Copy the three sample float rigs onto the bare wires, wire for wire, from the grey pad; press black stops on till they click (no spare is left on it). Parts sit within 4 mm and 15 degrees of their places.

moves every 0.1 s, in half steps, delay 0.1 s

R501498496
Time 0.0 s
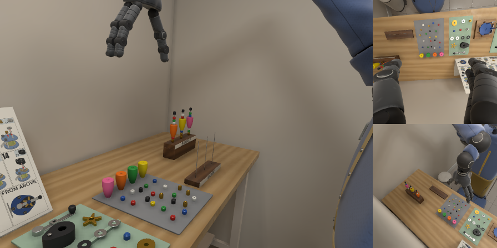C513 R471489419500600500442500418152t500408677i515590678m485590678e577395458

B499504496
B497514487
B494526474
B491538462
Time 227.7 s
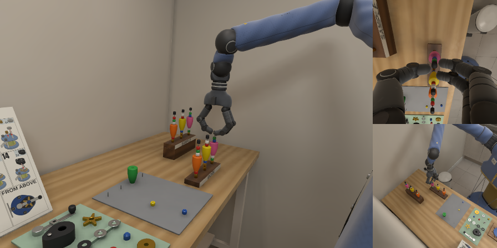C513 R534559485500600500588500452016t500479659i515518661m485516659e636436473

hold
hold
Rm500501500
Ri500500499
R498486498
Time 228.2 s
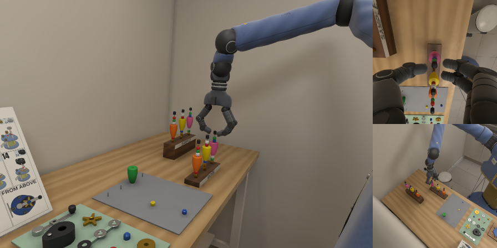C513 R534559485500600500588500452030t500473659i515526661m485525660e636436473

R498464498
R497440493
R492418489e504462476
R485406479e495454471
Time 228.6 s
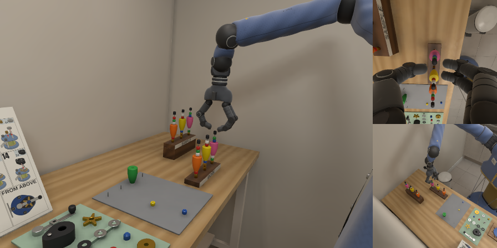C513 R533553485500600500588500452030t500473659i515525660m485525660e637433471

R477404468e487454470
R470414461e480460471
R466426458e476466474
R469444463e477476480
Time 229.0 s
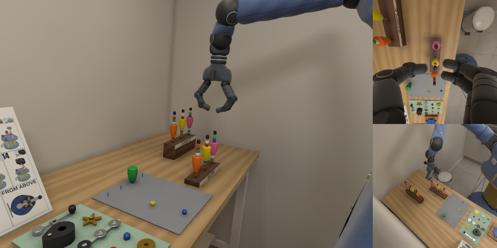C513 R529533479500600500588500452030t500473659i515525660m485525660e635422464

R478466472e481486489
R488482484
R495490491
hold
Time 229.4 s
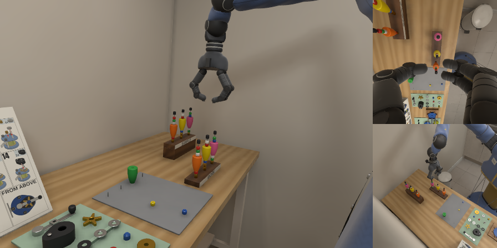C513 R524525474500600500588500452030t500473659i515525660m485525660e632418460

hold
hold
hold
hold
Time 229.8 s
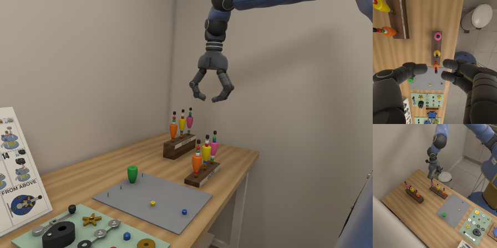C513 R524525474500600500588500452030t500473659i515525660m485525660e631417460

hold
hold
hold
hold
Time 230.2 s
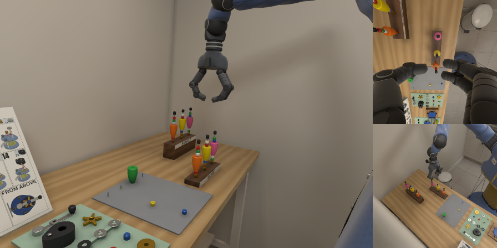C513 R524525474500600500588500452030t500473659i515525660m485525660e631417460

done
